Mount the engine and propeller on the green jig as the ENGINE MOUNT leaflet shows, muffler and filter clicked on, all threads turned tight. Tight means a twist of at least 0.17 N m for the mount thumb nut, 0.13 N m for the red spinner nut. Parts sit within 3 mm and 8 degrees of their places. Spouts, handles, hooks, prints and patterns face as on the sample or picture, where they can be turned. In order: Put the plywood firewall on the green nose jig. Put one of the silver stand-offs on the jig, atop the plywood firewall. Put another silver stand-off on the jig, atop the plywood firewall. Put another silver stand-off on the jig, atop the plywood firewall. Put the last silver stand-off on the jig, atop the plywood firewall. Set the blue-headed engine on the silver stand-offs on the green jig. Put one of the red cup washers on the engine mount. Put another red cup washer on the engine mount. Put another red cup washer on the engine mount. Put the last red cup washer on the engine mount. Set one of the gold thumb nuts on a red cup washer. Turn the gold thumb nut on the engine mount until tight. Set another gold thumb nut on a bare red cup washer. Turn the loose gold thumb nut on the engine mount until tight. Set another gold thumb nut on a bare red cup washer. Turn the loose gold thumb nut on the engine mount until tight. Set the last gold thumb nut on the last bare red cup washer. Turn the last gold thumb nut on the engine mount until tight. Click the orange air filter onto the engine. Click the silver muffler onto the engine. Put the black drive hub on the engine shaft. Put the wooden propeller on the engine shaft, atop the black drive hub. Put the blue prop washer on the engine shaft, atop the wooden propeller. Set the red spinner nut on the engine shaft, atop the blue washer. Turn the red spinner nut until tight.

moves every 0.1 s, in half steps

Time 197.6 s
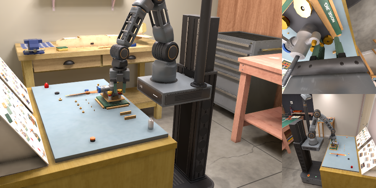C520 R478616573500600500599500511031e517500610

R500498500
R500488500
R499478496500498500500
R495472470503494500500
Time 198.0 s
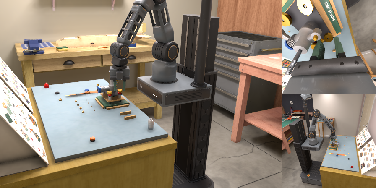C520 R478612572500600500599499512031e518499612

R489474442503488500503
R486486420504482501500
R483498406507474501500
R481504399509462503500
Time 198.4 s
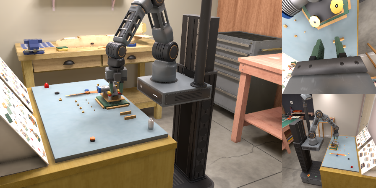C520 R475610554499600505596499529034e516502603

R480504397510450504500
R477502400513440507500
R474504400513434510500
R470504402512432511500
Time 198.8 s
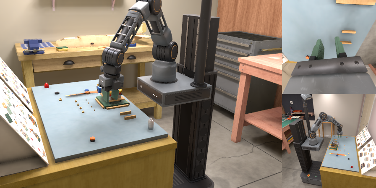C520 R470611532489599512573499568034e512512588

R468502403510434513500
R468502400507440513500
R468504397507446513500
R470504399506452511500
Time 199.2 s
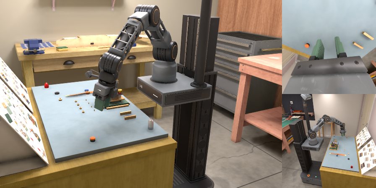C520 R464611510476596511537499593034e510524575

R473504399502458510500
R474510397500464508500
R476520401500468508500
R479538418499476507500
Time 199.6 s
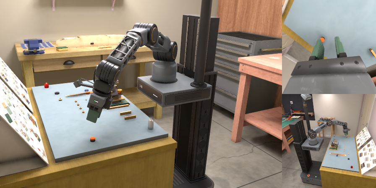C520 R460615488468595505512499599034e508542563

R485550441499486504500
R491546466497492503500
R494532486499496501500
R497514497499498501500
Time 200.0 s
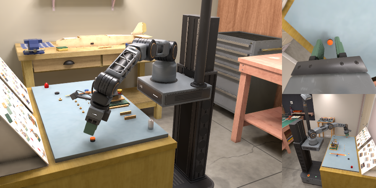C520 R459623482466594503507499600034e507559558

hold
hold
hold
hold
R500508500
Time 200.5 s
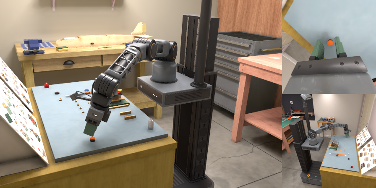C520 R458624482466594502506500600034e507559558

R500518500
R500528500
R500532500
R500526500
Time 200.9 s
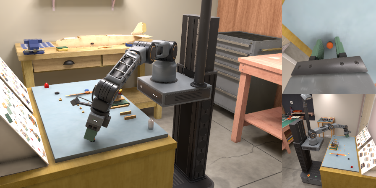C520 R459630482466594502506500600034e507562557

R500516500
R500506500
R500502500
R500500500500500500466
hold
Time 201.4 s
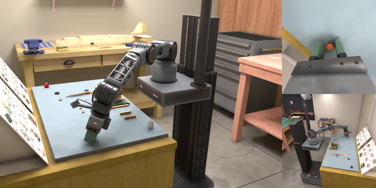C520 R459631482466594502506500600034e507563557

hold
hold
hold
hold
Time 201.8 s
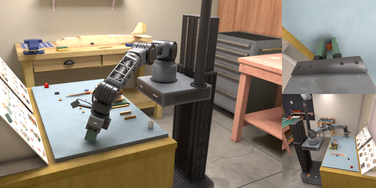C520 R459631482466594502506500600018e507563557

hold
hold
R499488501
R499472504500504500500
R500444511500510500500
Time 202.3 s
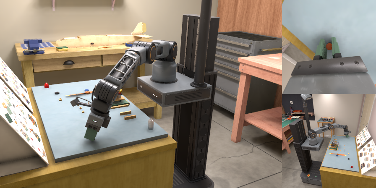C520 R458628482466594503508500600018e507561557

R502426524500516500500
R502420549500528500500
R506428575501540499500
R509448592501552499500
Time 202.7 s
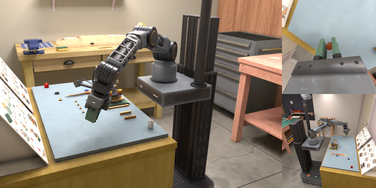C520 R459612492467594509527500596018e508543563

R512464603500560500500
R513476607500566500500
R515480606501572499500
R516482599501576499500
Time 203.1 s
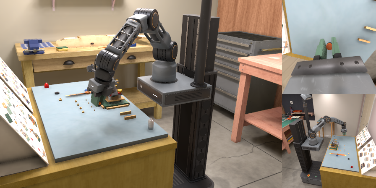C520 R461606514475594523569500572018e508526573

R519484593501578499500
R520484586501576499500
R521484582501576499500
R523484577501576499500
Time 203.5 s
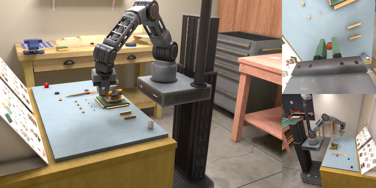C520 R465602533492594533597500523018e508517582

R524486576501576499500
R523484577500576500500
R523482577500576500500
R524480584501576499500
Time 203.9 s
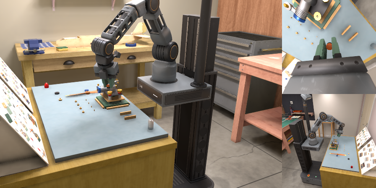C520 R470598550511594532595500467018e509509593

R523478592501572499500
R522476599500562500500
R522478599500548500500
R519482593501536499500
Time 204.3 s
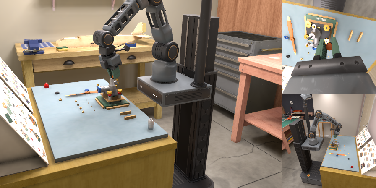C520 R474594571525594523570499429018e515501608

R514490583501526499500
R510502556500516500500
R505512530
R500510511501502499500
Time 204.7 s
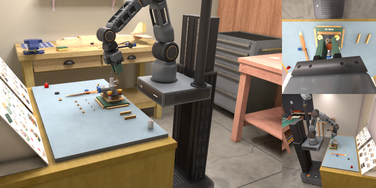C520 R476593584528594520560499420018e519498616

hold
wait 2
R500500500
hold
hold
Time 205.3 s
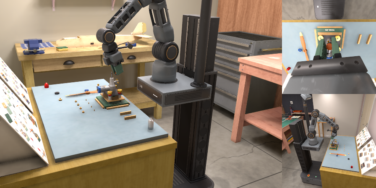C520 R476594584529594520559499420018e518498616

R500488500
R500478497504500496500
R497480486517500480500
R492490473526500464500
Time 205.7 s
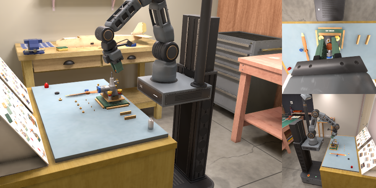C520 R476590583534591525559500419018e516499614

R487510462530500457500
R487526462528500460500
R488530472518500476500
R494524486507500490500
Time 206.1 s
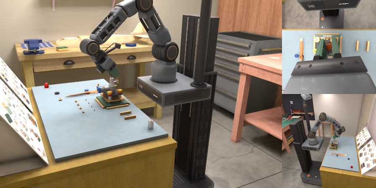C520 R473595576556572541559500420018e500510600

R500514497
hold
hold
hold
hold
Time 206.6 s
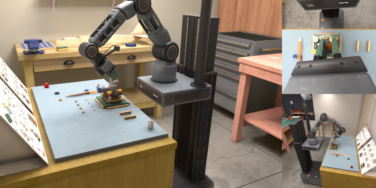C520 R473596575557571541559499420018e499512599

hold
hold
R500488500
R499474501
R495454514501500499500
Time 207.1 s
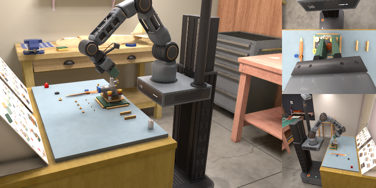C520 R473592576557571541560499420018e500511600

R489442534503500497500
R481460563504500496500
R476490580504500493500
R479528568504500493500
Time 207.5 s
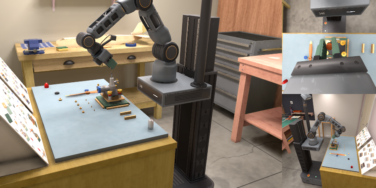C520 R468586589559568542559499419018e501508606

R487554546504500496500
R493552521
R499534507
R500516500
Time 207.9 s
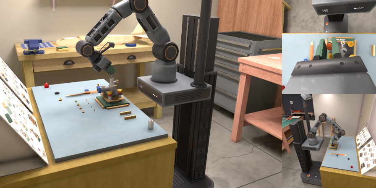C520 R467596594560567544559500419018e496511606

R500506500
hold
hold
hold
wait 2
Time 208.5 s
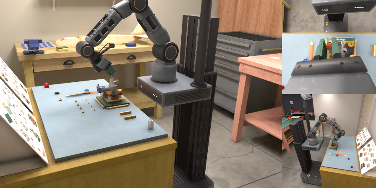C520 R467596593560567544559500419018e496511606

R507500493
R515500484
R529502473
R538504467
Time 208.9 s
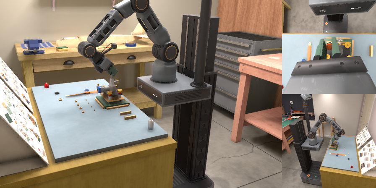C520 R470596590560567544559501419018e497510605

R538506467500500497500
R539512468
R534518477
R525520485501494496500
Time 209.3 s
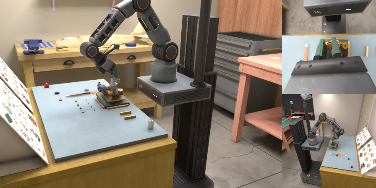C520 R474597587560568542558500418018e499510603

R518520490
R514520491
R513520493
R513520490
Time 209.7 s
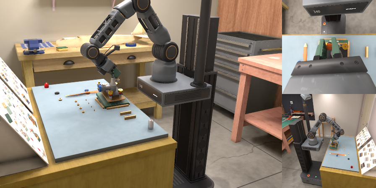C520 R474598587560568542558499419018e499510603

R513520490
hold
R513520490504496499500
hold
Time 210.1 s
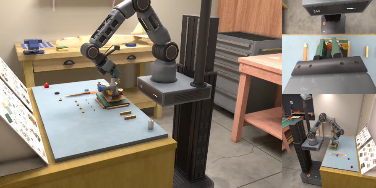C520 R474598587560568542558498419018e499510603

hold
R514512486
R514506486
R514500488
